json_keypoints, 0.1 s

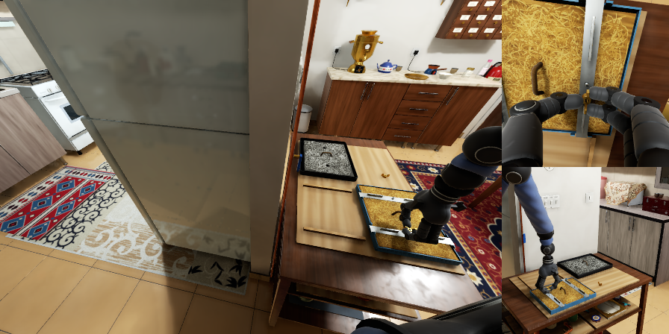R 362 -640 64, 0 1 -100, -93 38 1, 5, tips 0 -15 158, 15 13 160, -15 12 160. Base. Camera 136 -27 654, 75 -16 -64, -22 -98 -1
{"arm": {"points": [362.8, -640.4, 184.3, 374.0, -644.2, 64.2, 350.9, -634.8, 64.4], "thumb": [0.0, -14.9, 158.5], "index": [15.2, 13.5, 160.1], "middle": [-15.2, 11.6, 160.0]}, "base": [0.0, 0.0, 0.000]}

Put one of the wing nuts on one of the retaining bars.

{"arm": {"points": [360.5, -646.7, 182.9, 369.3, -649.4, 62.8, 350.7, -642.0, 63.0], "thumb": [0.0, -11.1, 156.9], "index": [15.2, 10.5, 158.7], "middle": [-15.2, 9.4, 158.8]}, "base": [0.0, 0.0, 0.001]}
